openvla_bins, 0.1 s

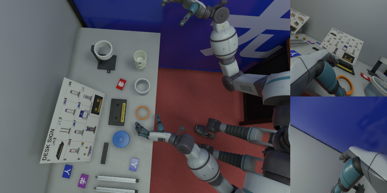R 139 -411 839, -81 53 -25, -58 -80 15, 119, tips 21 -14 152, 30 130 154, 6 130 155. L 15 146 1029, -43 -62 66, 90 -37 23, 112, tips 22 8 154, 30 -124 155, 6 -124 155. Camera 1847, 0 -22 -98

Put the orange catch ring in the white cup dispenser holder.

128 128 128 128 128 128 255 128 128 128 128 128 128 128 128 128 126 125 132 128 128 128 240 128 128 128 128 128 128 128 128 128
